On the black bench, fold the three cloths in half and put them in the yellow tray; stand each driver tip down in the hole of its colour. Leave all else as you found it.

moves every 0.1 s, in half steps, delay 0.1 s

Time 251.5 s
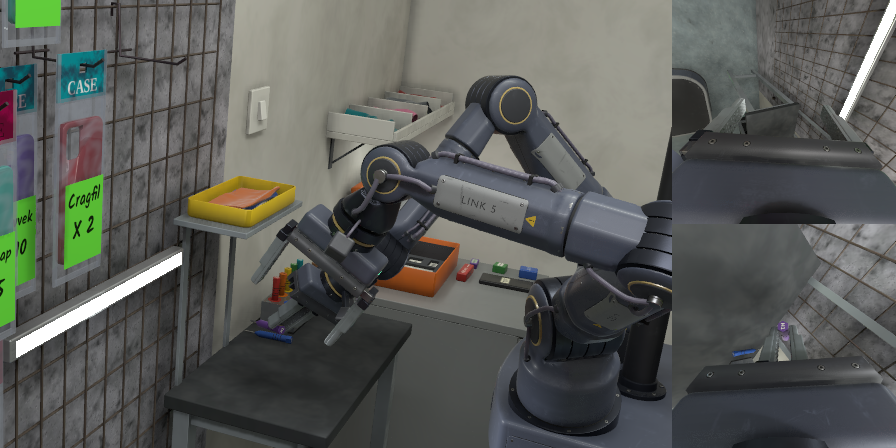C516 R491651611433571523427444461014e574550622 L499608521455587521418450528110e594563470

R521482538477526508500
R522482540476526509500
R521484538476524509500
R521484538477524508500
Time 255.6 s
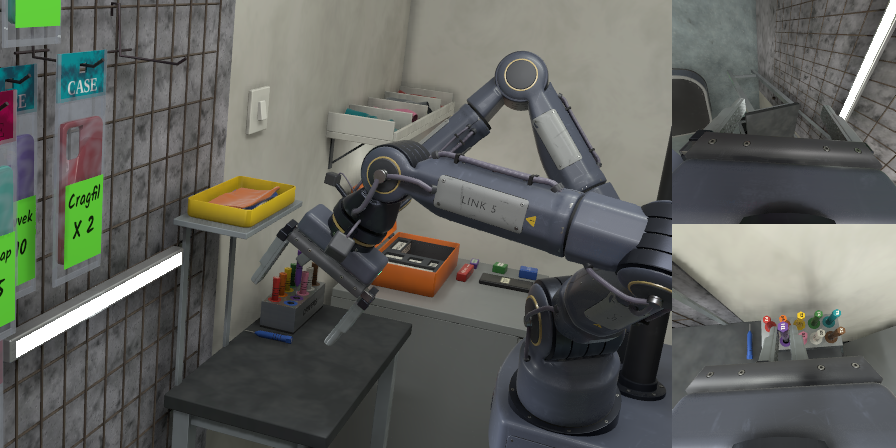C516 R499644677435573522533500594014e592545670 L499608521455587521418450528110e594563470

R502510499499500498500
R502510499
R502510501
R502510501
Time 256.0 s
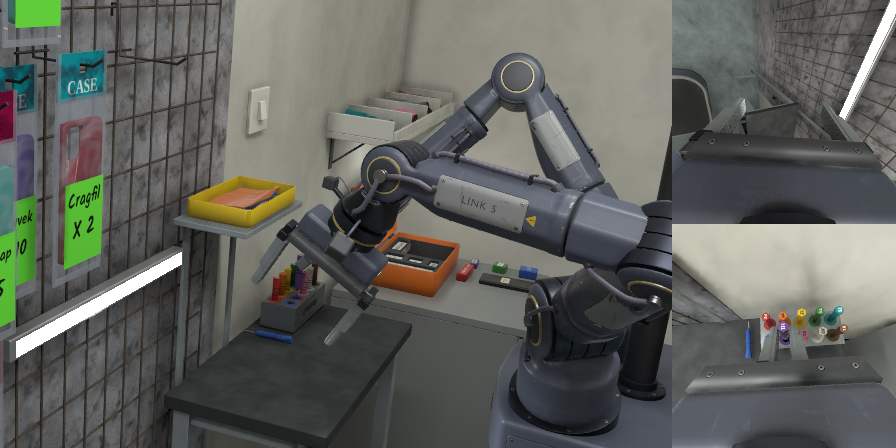C516 R499647677437574522533500595014e590546670 L499608521455587521418450528110e594563470

R504510499
R504510499
R502510501
R502510501
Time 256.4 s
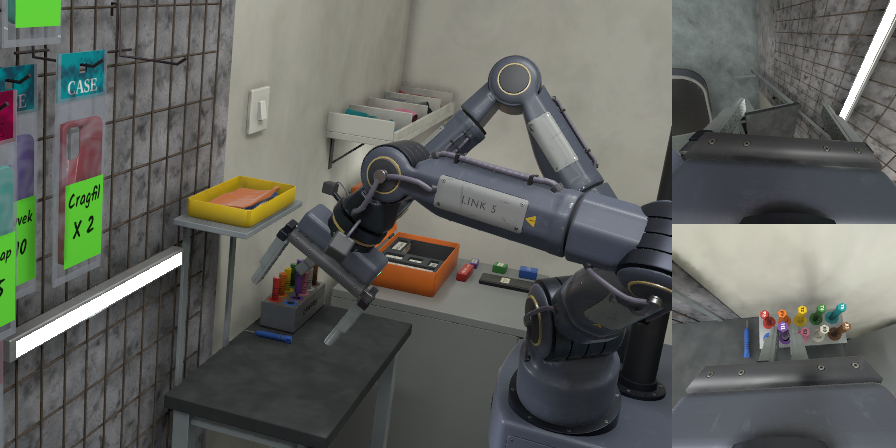C516 R499649677437574522533500595014e589548672 L499608521455587521418450528110e594563470

R502510501
R502510499
R502510499
R502510501
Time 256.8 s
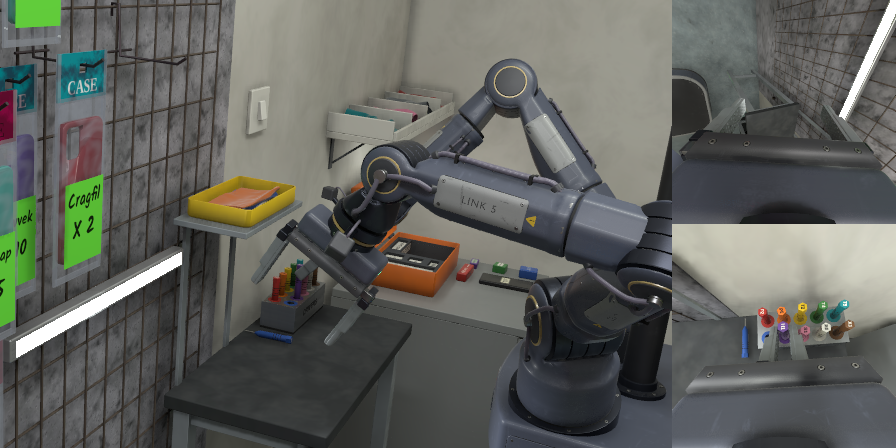C516 R499652677437574522533500595014e588550673 L499608521455587521418450528110e594563470

R502510501
R502508501
R502510501
R502510499
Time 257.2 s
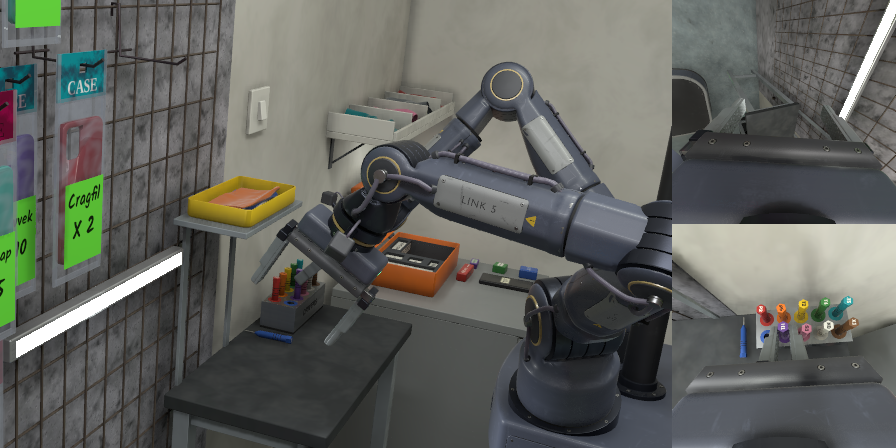C516 R499654677437574522533500594014e587552675 L499608521455587521418450528110e594563470

R502508499
R502508501
R502506501
hold
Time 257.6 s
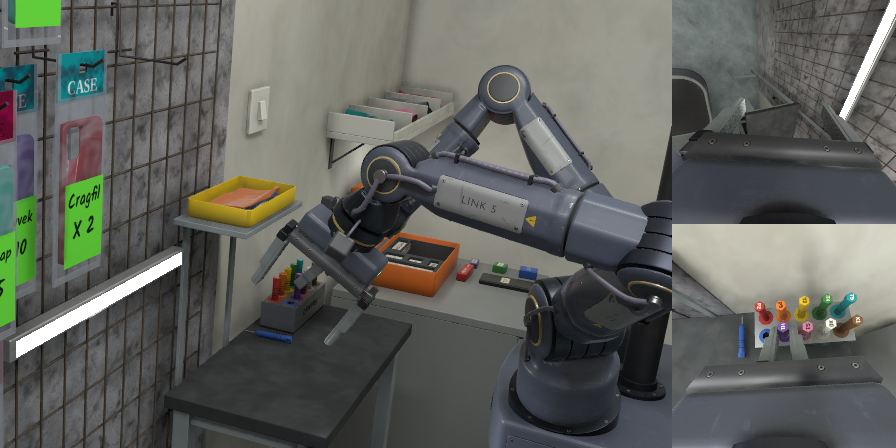C516 R499656677437574522533500595014e586553676 L499608521455587521418450528110e594563470

hold
R502500501500500500510
R502500501500500500505
hold
hold
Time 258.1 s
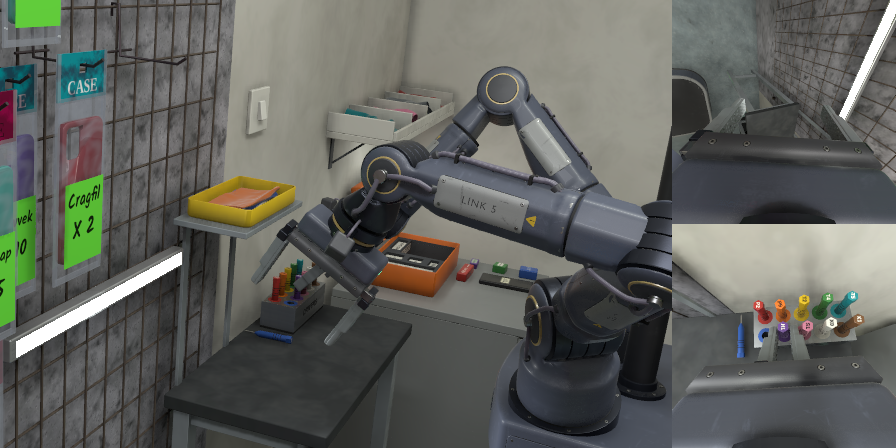C516 R499657678437574522533500594017e586554676 L499608521455587521418450528110e594563470

R502498499
hold
hold
R504496501
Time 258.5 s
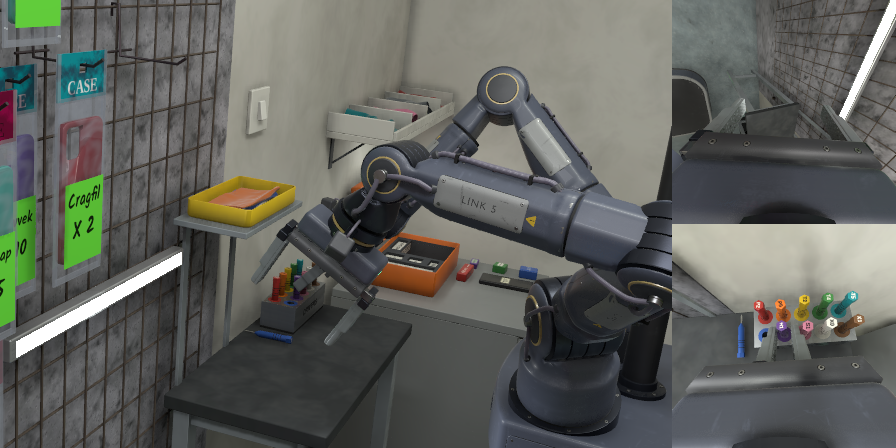C516 R499657677437574522533500594019e586554676 L499608521455587521418450528110e594563470

R508492500
R512488497
R515482494e512482490
R521478492e516478489
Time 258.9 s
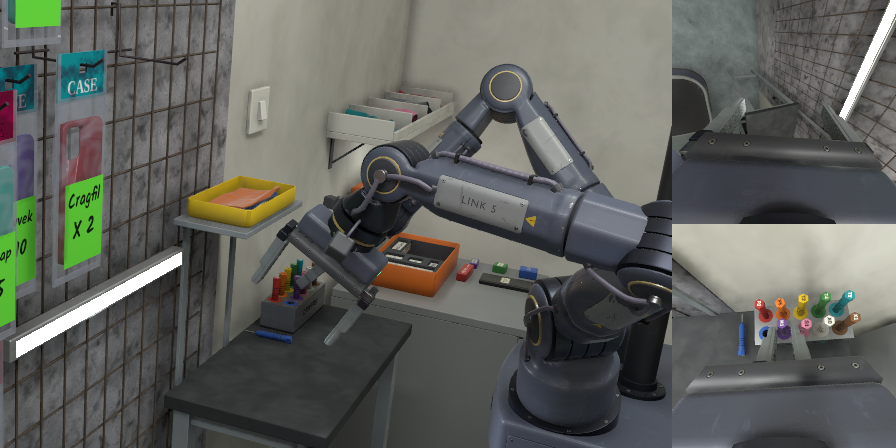C516 R500655677437574522533500594019e587553676 L499608521455587521418450528110e594563470

R523476493e520478490
R516484498
hold
hold
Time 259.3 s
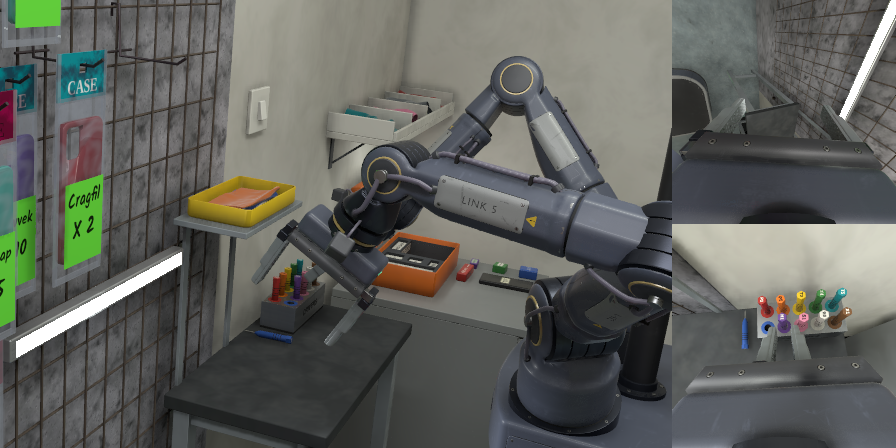C516 R504651676437574522533500594019e591548674 L499608521455587521418450528110e594563470

hold
R502498499
R506496498502498501500
R511494495506494500500
R519492493510490499503
R525490487514484498500
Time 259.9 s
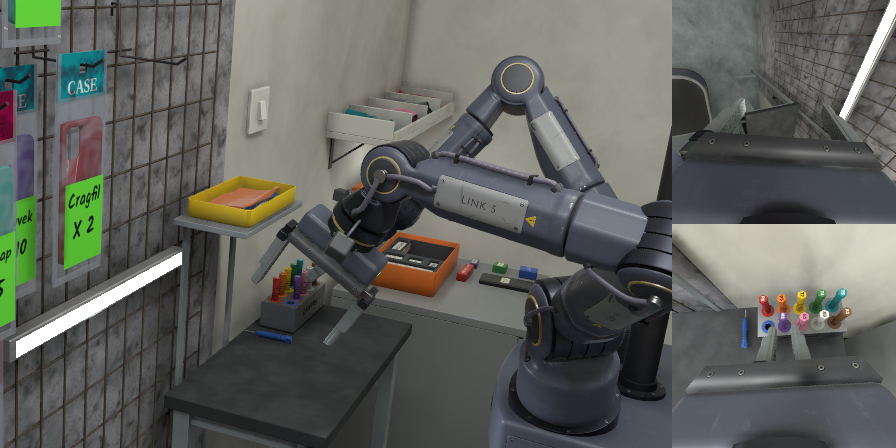C516 R505651675436574523531498595019e591548674 L499608521455587521418450528110e594563470

R529490486520480496500
R529488484522478496500
R525488485524476495500
R515494487524474495500
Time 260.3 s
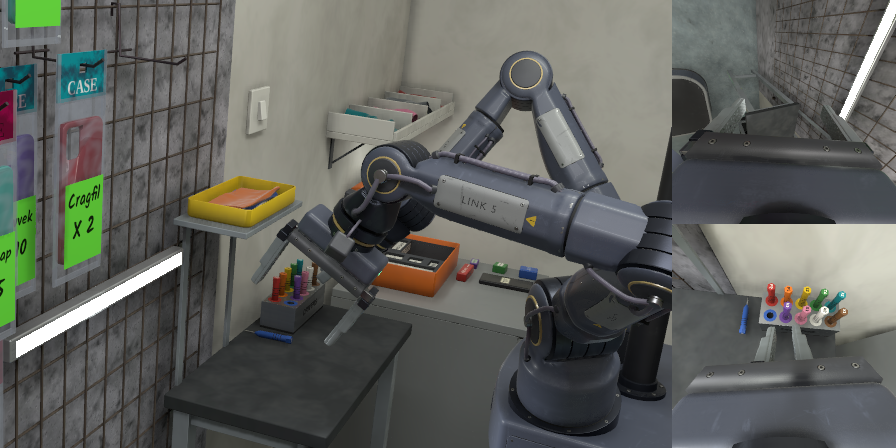C516 R509649673435572523519486597022e595545674 L499608521455587521418450528110e594563470

R507496490523474493500
R502498493523476492500
R500498494523476492500
R500500492523476492500
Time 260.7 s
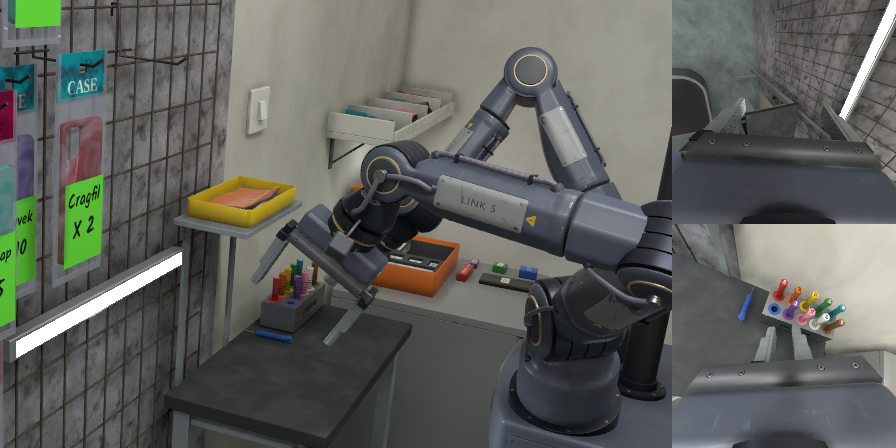C516 R512648670433571523499468595022e595543671 L499608521455587521418450528110e594563470

R500500492523476492500e489494476
R498500494523476492500e489494476
R498500492523474493500
R500500492524474491500
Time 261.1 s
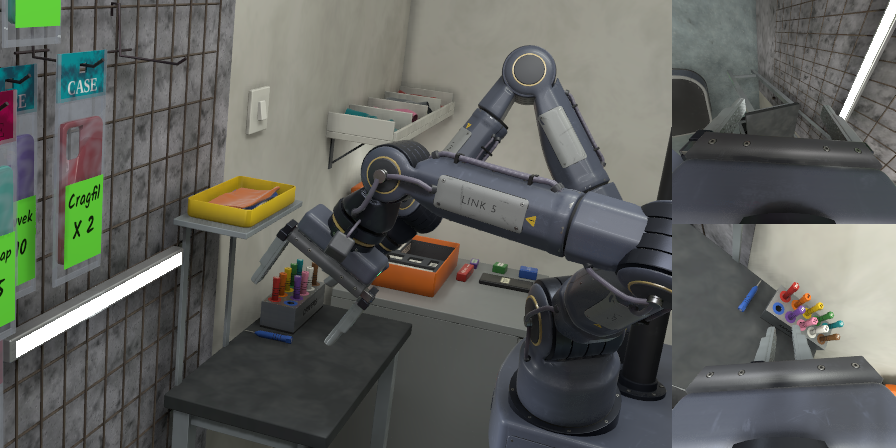C516 R511648668433571523480453586022e593542666 L499608521455587521418450528110e594563470

R500500492523476492500
R498500492523476492500
R498500494523476492500
R498500492525476493500
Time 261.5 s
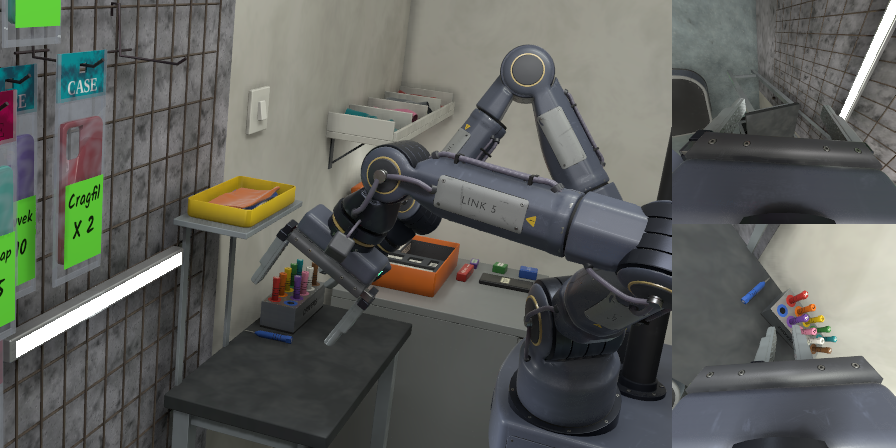C516 R511648666433571523461441571022e592541663 L499608521455587521418450528110e594563470

R500500492523476493500e489496474
R500500492523476492500e490496472
R498500492523476492500e491498476
R498502492523476492500
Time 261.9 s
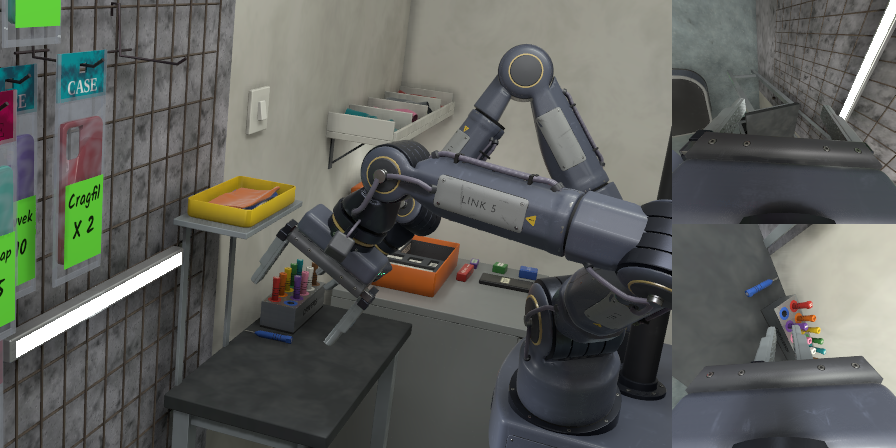C516 R510649664433570523446432550022e590541657 L499608521455587521418450528110e594563470

R498500492524476491500
R498500492524474491500
R498500492523474492500
R500502492523476492500
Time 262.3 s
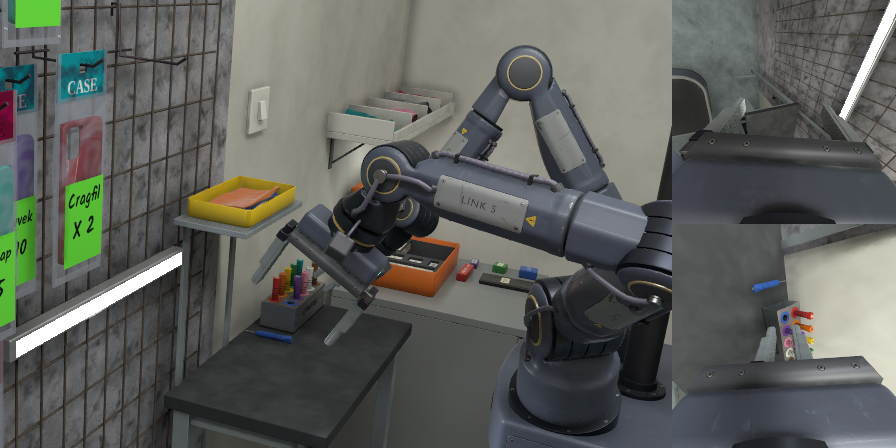C516 R509649662433571524433429523022e588540652 L499608521455587521418450528110e594563470

R500502492523476492500
R497502490523476493500
R498502492523476493500
R497504490523474492500
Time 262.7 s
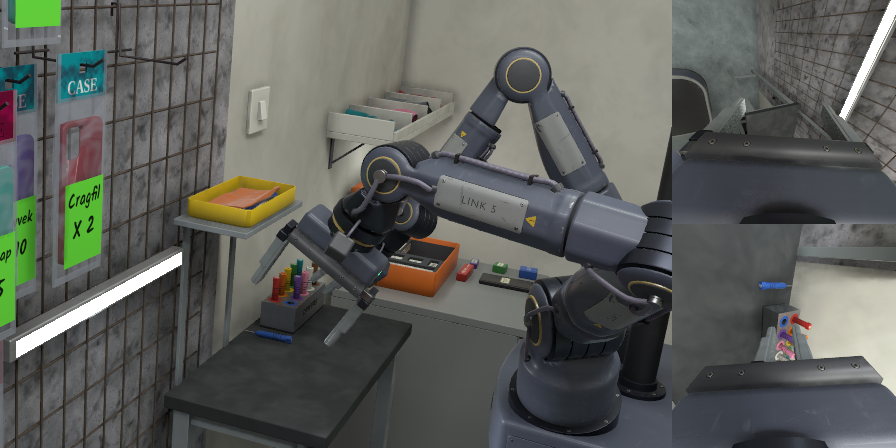C516 R508650661433571523427431501022e586540647 L499608521455587521418450528110e594563470

R497506490523476492500
R498506492523476492500e490506486
R499508490523476492500e491506496
R500508492523476492500e490508494
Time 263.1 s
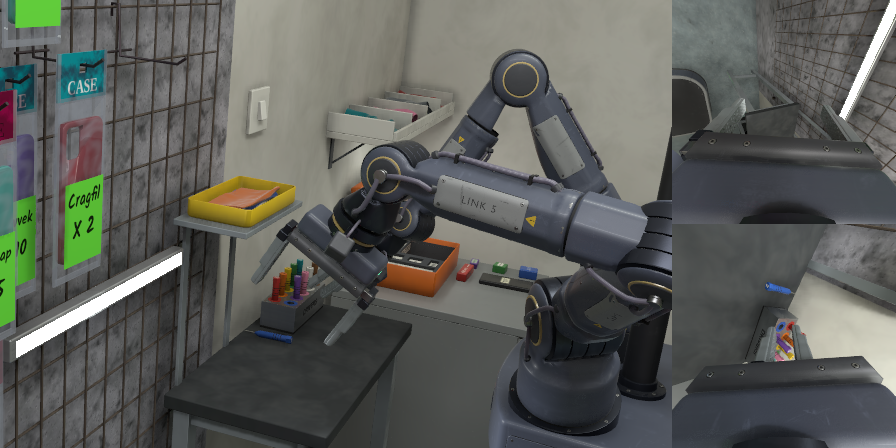C516 R507651658433571523426439472022e584541643 L499608521455587521418450528110e594563470

R497510490523476492500e488508489
R495510491523476493500e487508489
R498510492523476493500e487510489
R497512490523476492500e488510489
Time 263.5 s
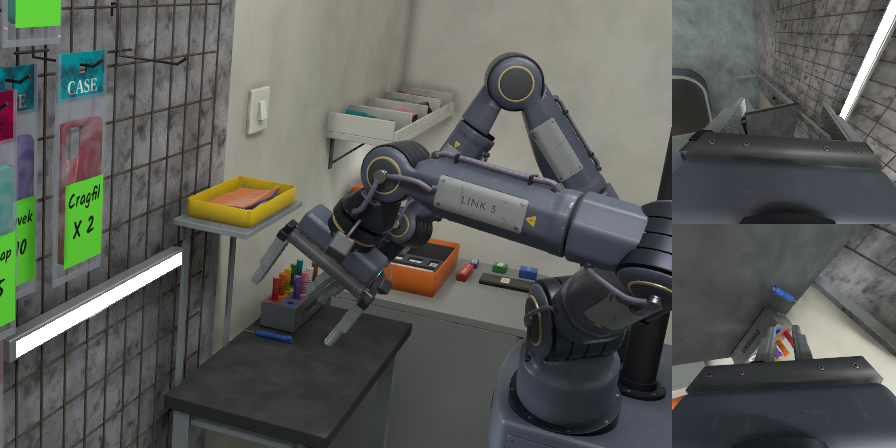C516 R506653656433571523429449451022e582543641 L499608521455587521418450528110e594563470

R495512491523474492500e487510491
R495514491523474492500e485512490
R496516493523476492500e485512490
R498518492523476492500e483514492
